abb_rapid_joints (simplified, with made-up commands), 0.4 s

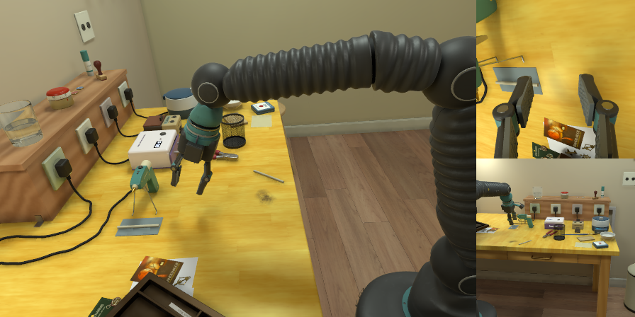R joints -28 10 88 0 61 88, 569 276 85, 31 18 -93, -81 -47 -36, 46. Torso joints 155. Camera 95 628 489, 58 -63 -52, -77 -63 -8
MoveAbsJ [-28.4,9.6,88.3,0.5,60.9,88.0], v10, fine, tool0;
g_MoveTo 46.0;
Set_torso [155.0];

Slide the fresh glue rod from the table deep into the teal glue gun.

MoveAbsJ [-25.6,4.7,95.3,1.0,55.8,102.3], v100, fine, tool0;
